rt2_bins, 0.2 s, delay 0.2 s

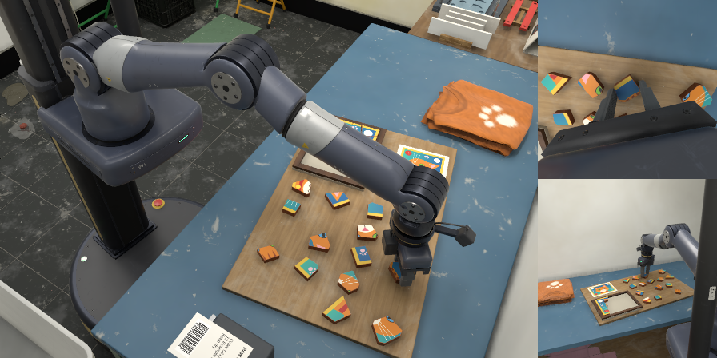R 739 144 35, 8 7 -99, 68 -74 0, 42. Base. Camera 844 -360 798, -44 49 -75, 75 67 0

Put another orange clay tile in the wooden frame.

0 112 143 136 127 129 115 166 128 128 128
